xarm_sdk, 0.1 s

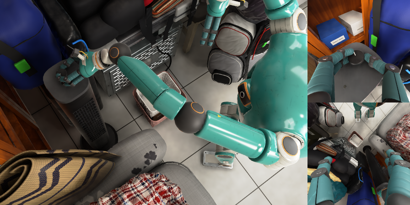R 358 -104 1285, 0 0 -100, 1 100 0, 126, tips 0 -75 146, 12 74 147, -12 74 147. L 812 91 1117, 84 22 -50, 14 -97 -19, 27, tips 0 21 144, 12 -20 145, -12 -27 146. Camera 478 483 2214, 1 -30 -95, -98 -18 5
right.set_servo_cartesian([357.8, -103.9, 1285.4, 179.9, -0.1, 179.7])
right.set_gripper_position(850)
right.move_thumb(0.0, -74.9, 145.6)
right.move_index(11.5, 73.6, 146.7)
right.move_middle(-11.5, 73.6, 146.7)
left.set_servo_cartesian([811.6, 90.9, 1116.8, -158.8, -57.5, -9.6])
left.set_gripper_position(180)
left.move_thumb(0.0, 20.6, 143.5)
left.move_index(11.5, -19.6, 144.7)
left.move_middle(-11.5, -26.8, 146.3)

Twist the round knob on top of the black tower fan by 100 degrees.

right.set_servo_cartesian([357.4, -104.0, 1285.6, 179.9, 0.0, 179.7])
left.set_servo_cartesian([811.4, 90.2, 1118.0, -159.0, -57.5, -9.6])
left.set_gripper_position(66)
left.move_thumb(0.0, 11.2, 140.7)
left.move_index(11.5, -12.9, 143.4)
left.move_middle(-11.5, -13.6, 143.2)
